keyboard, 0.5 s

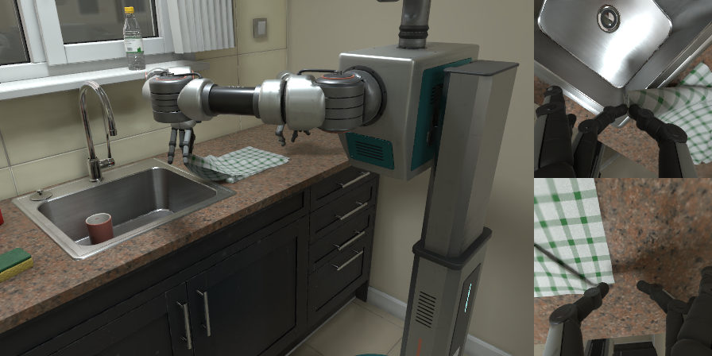R 77 513 1593, 3 100 2, 69 -4 72, 39, tips 0 -29 145, 23 103 129, 0 28 146, -23 99 133. L -264 448 1274, 0 100 -4, 17 4 99, 0, tips 0 17 144, 23 -89 140, 0 0 145, -23 -77 145. Base. Camera 750, -1 39 92, 100 2 0

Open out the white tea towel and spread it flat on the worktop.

R> a24 f13 s23 L> a39 f16 s32 e17
